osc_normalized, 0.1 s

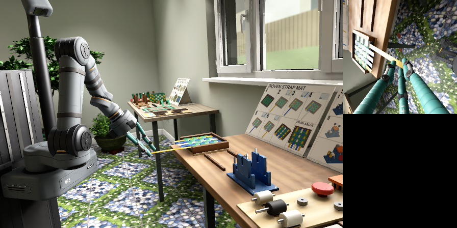R 329 288 43, 48 32 -82, 11 -95 -31, 23. Base. Camera 761 -695 384, -30 94 -17, 95 30 -8

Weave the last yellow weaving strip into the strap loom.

[0.057, 0.035, 0.001, 0.000, 0.000, 0.000, 0.69, 0.000, 0.000, 0.000]
